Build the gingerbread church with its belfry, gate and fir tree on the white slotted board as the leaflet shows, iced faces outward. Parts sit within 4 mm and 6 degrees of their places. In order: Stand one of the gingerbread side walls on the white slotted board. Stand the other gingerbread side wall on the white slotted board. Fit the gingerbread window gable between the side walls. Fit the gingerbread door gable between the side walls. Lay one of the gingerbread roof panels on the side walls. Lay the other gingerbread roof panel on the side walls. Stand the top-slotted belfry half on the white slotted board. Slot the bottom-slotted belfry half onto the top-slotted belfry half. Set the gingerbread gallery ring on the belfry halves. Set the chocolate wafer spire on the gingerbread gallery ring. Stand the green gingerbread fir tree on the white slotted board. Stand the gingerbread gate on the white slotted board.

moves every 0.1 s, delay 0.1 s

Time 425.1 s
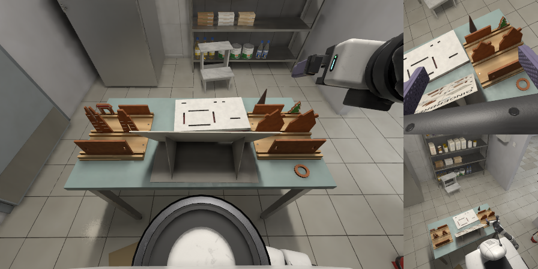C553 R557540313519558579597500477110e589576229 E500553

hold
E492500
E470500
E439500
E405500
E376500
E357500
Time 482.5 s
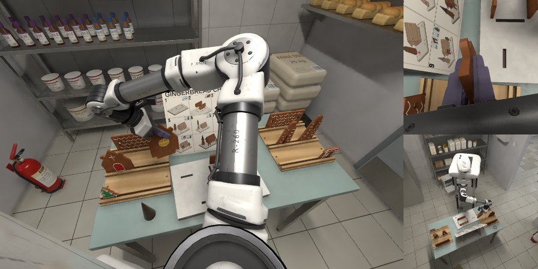C547 R473605349555580522552488415008e526532320 E519547

R553481504494484502500e567506477
R553484504495484502500e565504470
R554486504496484503500e562501461
R554488503497483503500e559502455
R554490503498483503500e557507450
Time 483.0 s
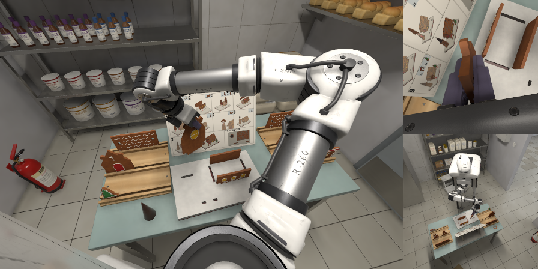C547 R498598351544585530573485434008e554534308 E519547

R554492503498483503500
R554495502499482504500
R553497502500481504500
R549500502502481504500
R544503502503481504500
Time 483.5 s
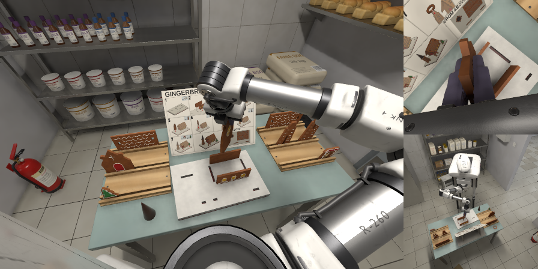C547 R526594352527587541592490461008e582541279 E519547

R538506501504481504500
R533508500505481504500
R527511499506481503500
R522512499506481503500
R517514499506481502500
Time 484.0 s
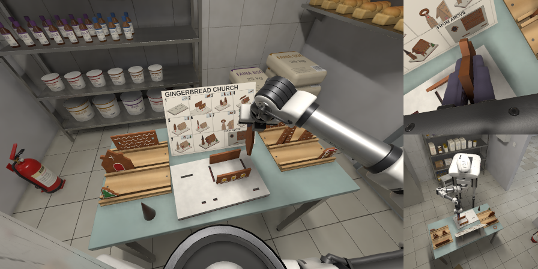C547 R544599353502584555600499497008e595564248 E519547

R513516498507482502500
R508521497508482502500
R503527495507484502500
R496536494504490501500
R491543493
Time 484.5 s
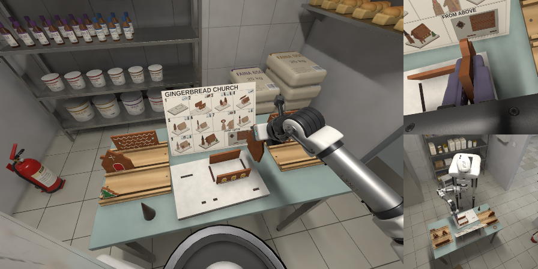C547 R548609351484577562597501524008e596581235 E519547

R492539495500499500500
R496529497
R499515499
hold
R500500500
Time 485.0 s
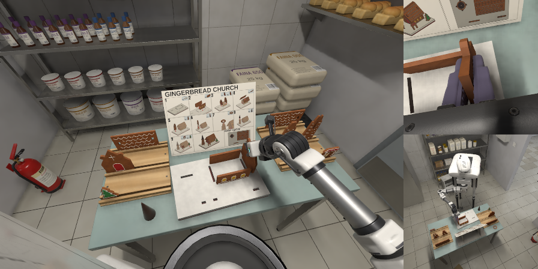C547 R546624350483576562597501526008e594591232 E519547

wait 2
R499501500
R497501500500500499500
R495502499
R496502499
R498504500
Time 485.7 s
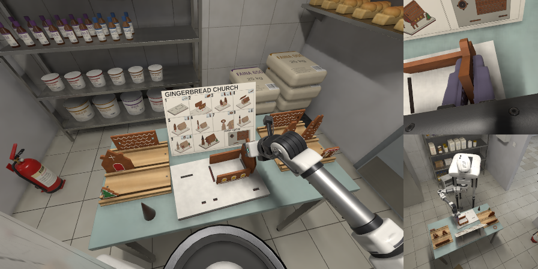C547 R545625349483577562597500526008e594591232 E519547

R499506500
R500507500
R500506500
R500506500
R500506499
